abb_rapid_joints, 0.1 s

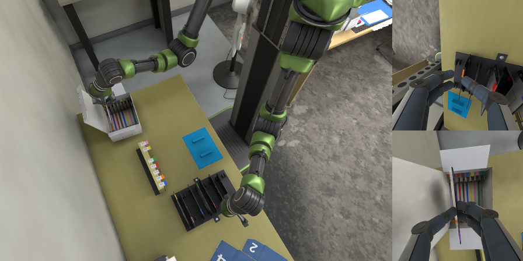R joints -6 23 93 -20 -77 -168, 655 -221 991, 0 -18 -98, -98 20 -4, 0, tips 0 -8 144, 12 5 146, -12 5 146. L joints 36 11 100 21 -103 151, 423 432 924, -37 -19 -91, 93 -10 -36, 13, tips 0 16 146, 12 -14 146, -12 -14 146. Torso joints 682. Base. Camera 673 537 1963, -25 -38 -89, -84 55 0
T_ROB_R: MoveAbsJ [-6.0,23.1,92.8,-19.7,-77.3,-168.2], vmax, fine, tool0;
T_ROB_R: g_MoveTo 0.0;
T_ROB_R: Set_thumb [0.0,-8.4,144.3];
T_ROB_R: Set_index [11.5,5.3,146.3];
T_ROB_R: Set_middle [-11.5,5.3,145.8];
T_ROB_L: MoveAbsJ [36.1,11.1,100.3,21.3,-102.6,150.6], vmax, fine, tool0;
T_ROB_L: g_MoveTo 12.7;
T_ROB_L: Set_thumb [0.0,15.7,145.6];
T_ROB_L: Set_index [11.5,-14.2,146.3];
T_ROB_L: Set_middle [-11.5,-14.0,146.3];
Set_torso [682.4];
Set_base [0.0,0.0,0.0];

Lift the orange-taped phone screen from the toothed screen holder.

T_ROB_R: MoveAbsJ [-6.3,22.0,88.7,-20.2,-73.1,-166.2], vmax, fine, tool0;
T_ROB_R: Set_thumb [0.0,8.8,136.1];
T_ROB_R: Set_index [11.5,-10.8,138.1];
T_ROB_R: Set_middle [-11.5,-11.2,137.0];
T_ROB_L: MoveAbsJ [35.9,10.8,97.9,21.1,-99.9,149.8], vmax, fine, tool0;
T_ROB_L: g_MoveTo 13.2;
T_ROB_L: Set_thumb [0.0,15.1,144.9];
T_ROB_L: Set_index [11.5,-14.6,146.4];
T_ROB_L: Set_middle [-11.5,-14.3,146.4];
Set_base [0.0,-0.2,0.0];
